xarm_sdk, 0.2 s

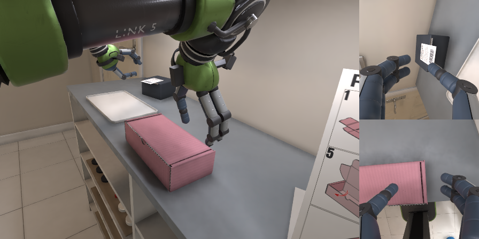R 536 -120 130, 21 2 -98, -3 -100 -3, 72, tips 0 -45 146, 12 44 147, -12 44 147. L 639 378 146, 91 12 -39, -38 -10 -92, 28, tips 0 23 146, 12 -22 146, -12 -22 146. Base. Camera 277 -385 313, 56 71 -42, 80 -60 5
right.set_servo_cartesian([535.5, -119.6, 130.1, -178.3, -11.9, -2.2])
right.set_gripper_position(483)
right.move_thumb(0.0, -44.8, 145.7)
right.move_index(11.5, 43.8, 146.7)
right.move_middle(-11.5, 44.0, 146.8)
left.set_servo_cartesian([639.2, 378.2, 146.4, -113.2, -2.4, -81.4])
left.set_gripper_position(191)
left.move_thumb(0.0, 23.2, 145.7)
left.move_index(11.5, -22.2, 146.4)
left.move_middle(-11.5, -22.2, 146.4)
base.move(0.0, 0.0, 0.0)

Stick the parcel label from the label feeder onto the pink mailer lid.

right.set_servo_cartesian([535.5, -119.6, 130.0, -178.3, -11.9, -2.2])
right.set_gripper_position(485)
right.move_thumb(0.0, -45.1, 145.8)
right.move_index(11.5, 43.9, 146.7)
right.move_middle(-11.5, 43.9, 146.9)
left.set_servo_cartesian([650.7, 380.9, 112.2, -103.5, -1.1, -81.7])
left.set_gripper_position(195)
left.move_thumb(0.0, 23.3, 145.8)
left.move_index(11.5, -22.3, 146.4)
left.move_middle(-11.5, -22.1, 146.5)
base.move(0.0, -0.1, 0.0)
